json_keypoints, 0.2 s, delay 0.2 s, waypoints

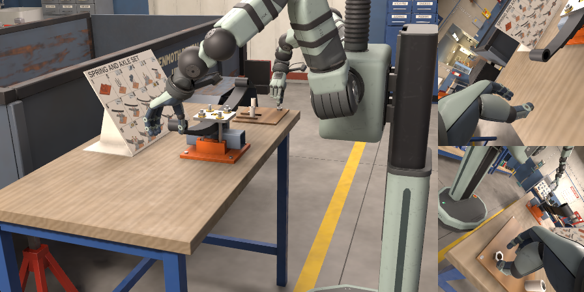R 387 -508 841, 0 4 -100, 1 100 4, 16, tips 12 19 104, 13 60 105, 6 36 62, -8 34 55. L 433 379 999, 0 0 -100, -97 25 0, 40, tips 37 -22 103, 17 -75 105, 6 -75 107, -11 -74 102. Base. Camera -108 1451 1388, 34 -88 -34, -94 -35 -3
{"right": {"points": [386.6, -512.1, 961.3, 387.1, -526.0, 840.7, 387.3, -489.7, 842.0], "thumb": [12.4, 19.0, 104.1], "index": [12.7, 59.7, 105.3], "middle": [5.6, 36.2, 62.0], "ring": [-8.5, 33.6, 55.2]}, "left": {"points": [432.6, 379.4, 1118.6, 403.7, 386.5, 998.5, 461.9, 371.4, 998.7], "thumb": [36.6, -22.0, 103.0], "index": [16.6, -74.8, 105.2], "middle": [5.7, -74.5, 106.8], "ring": [-11.3, -74.1, 102.5]}, "base": [0.0, 0.0, 0.000]}

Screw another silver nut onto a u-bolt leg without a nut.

{"right": {"points": [386.9, -511.4, 944.2, 387.3, -525.2, 823.6, 387.5, -489.0, 824.9], "thumb": [12.0, 19.1, 104.1], "index": [12.7, 59.5, 105.3], "middle": [5.6, 36.4, 62.1], "ring": [-8.5, 33.8, 54.9]}, "left": {"points": [432.5, 380.5, 1118.4, 403.4, 387.1, 998.3, 462.0, 372.1, 998.5], "thumb": [36.7, -21.9, 102.9], "index": [16.2, -75.0, 106.1], "middle": [6.0, -73.6, 106.6], "ring": [-11.2, -74.7, 102.5]}, "base": [-0.1, 0.2, 0.000]}
